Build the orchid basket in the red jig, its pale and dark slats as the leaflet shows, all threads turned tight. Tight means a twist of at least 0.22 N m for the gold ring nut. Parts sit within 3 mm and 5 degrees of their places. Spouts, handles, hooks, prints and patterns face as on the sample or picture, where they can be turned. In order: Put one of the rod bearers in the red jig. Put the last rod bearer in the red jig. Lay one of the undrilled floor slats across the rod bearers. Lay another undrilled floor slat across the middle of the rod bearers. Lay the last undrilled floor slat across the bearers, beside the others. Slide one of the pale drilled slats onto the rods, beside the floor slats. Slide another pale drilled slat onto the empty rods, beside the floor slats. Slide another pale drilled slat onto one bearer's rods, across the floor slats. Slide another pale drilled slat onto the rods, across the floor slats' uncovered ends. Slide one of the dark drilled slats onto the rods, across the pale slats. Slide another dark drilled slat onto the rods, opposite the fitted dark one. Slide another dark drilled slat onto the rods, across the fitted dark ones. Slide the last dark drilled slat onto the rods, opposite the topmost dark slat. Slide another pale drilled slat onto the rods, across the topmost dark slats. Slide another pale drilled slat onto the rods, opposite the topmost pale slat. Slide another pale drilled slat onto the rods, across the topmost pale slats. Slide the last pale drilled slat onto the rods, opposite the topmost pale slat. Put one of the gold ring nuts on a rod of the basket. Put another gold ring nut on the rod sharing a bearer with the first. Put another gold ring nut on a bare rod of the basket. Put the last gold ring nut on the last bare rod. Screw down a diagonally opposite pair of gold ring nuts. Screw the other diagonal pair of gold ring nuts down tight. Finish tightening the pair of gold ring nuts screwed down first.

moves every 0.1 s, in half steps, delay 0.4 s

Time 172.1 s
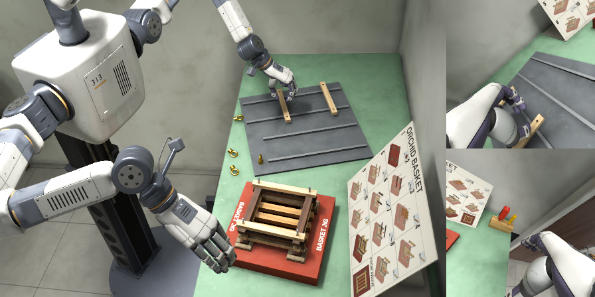C545 R469694377500600500587500450096t515488623i521606624m504606625r487607622l472604602e367659375 L523770581500600499402500517026t515473624i523433625m506433625r490459566l478461559e463662629

L500530507501490498500
L500514500
hold
hold
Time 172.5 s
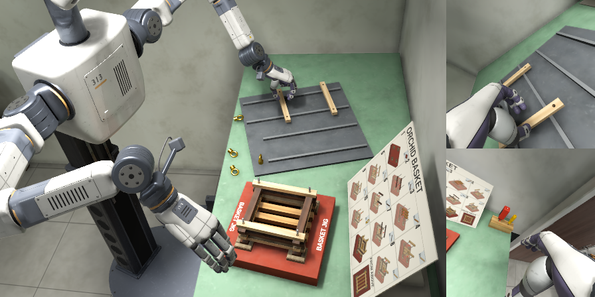C545 R470694377500600500587500450096t515488623i521606624m504606625r487607622l472604602e367659375 L525783594499600499400499493026t515473624i523433625m506433625r490459566l478461559e464669630

hold
L500508500
L500518500
L500526500
L500528500500502500500t500497500i500504500m500504500
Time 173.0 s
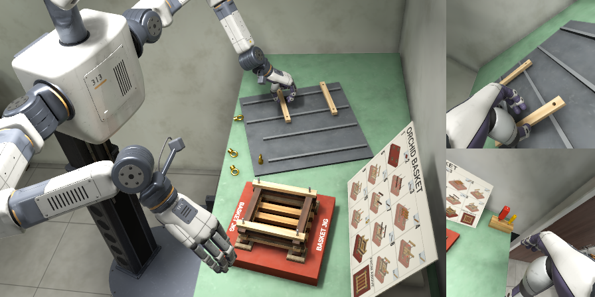C545 R469694377500600500587500450096t515488623i521606624m504606625r487607622l472604602e367659375 L525786595500600500401500490026t515473624i523433625m506433625r490459566l478461559e464672629

L500526500
L500520500i500504500m500504500
L500510500t500497500i500504500m500504500
Li500504500m500504500
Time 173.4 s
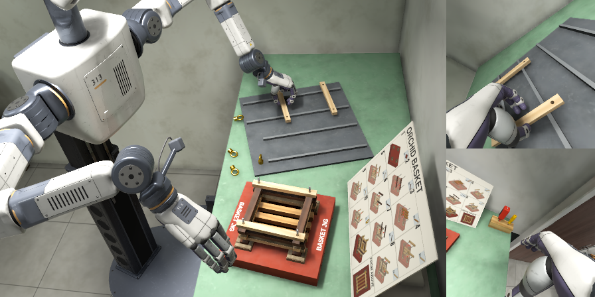C545 R469694377500600500587500450096t515488623i521606624m504606625r487607622l472604602e367659375 L525789595500600500401500490025t515473624i523433625m506433625r490459566l478461559e465675629

Lt500502500i500504500m500502500
Lt500497499i500501499
Lt501488497i499504498m500504498r500500498l501500499
Lt502480494i499507497m499508496r500500497l501500497
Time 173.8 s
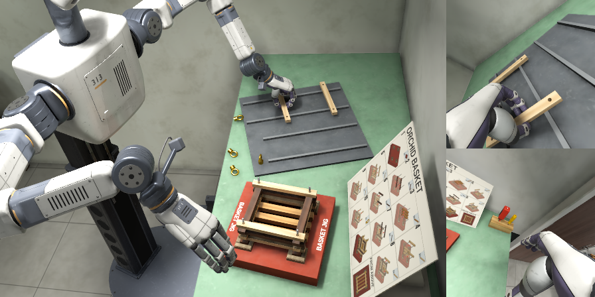C545 R469694377500600500587500450096t515488623i521606624m504606625r487607622l472604602e367659375 L525792595500600500400500491017t515470624i523438625m506438625r490459566l478461559e465678629

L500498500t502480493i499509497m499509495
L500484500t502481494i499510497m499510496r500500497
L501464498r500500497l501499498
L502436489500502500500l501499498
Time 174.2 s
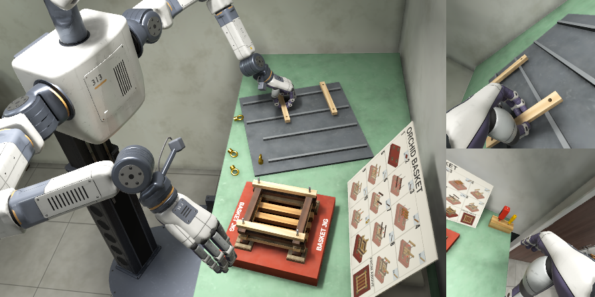C545 R469694377500600500587500450096t515488623i521606624m504606625r487607622l472604602e367659375 L525792595500600500400500491015t515469624i523439625m507439625r490459565l479461559e465678629

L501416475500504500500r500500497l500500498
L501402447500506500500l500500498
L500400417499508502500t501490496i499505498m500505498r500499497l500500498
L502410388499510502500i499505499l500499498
